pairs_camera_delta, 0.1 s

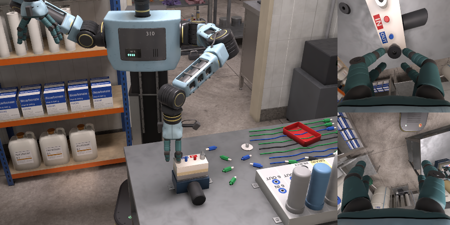R -450 -259 1299, 2 86 50, 100 0 -4, 112, tips 19 -66 131, 19 66 131, -19 66 131, -19 -66 131. L 15 140 1274, 3 87 50, -3 50 -87, 34, tips 19 25 131, 19 -25 131, -19 -25 131, -19 25 131. Base. Camera 908, -2 -86 -50

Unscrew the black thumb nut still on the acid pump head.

R: position x=+0 y=+0 z=+0 rotation rx=-0.1 ry=+0.0 rz=+0.1 ring ring_x=+0 ring_y=+0 ring_z=+0 | L: position x=+4 y=-5 z=+10 rotation rx=+1.3 ry=+32.4 rz=+18.8 grip=-1 thumb thumb_x=+0 thumb_y=+0 thumb_z=+0 index index_x=+0 index_y=+0 index_z=+0 middle middle_x=+0 middle_y=+0 middle_z=+0
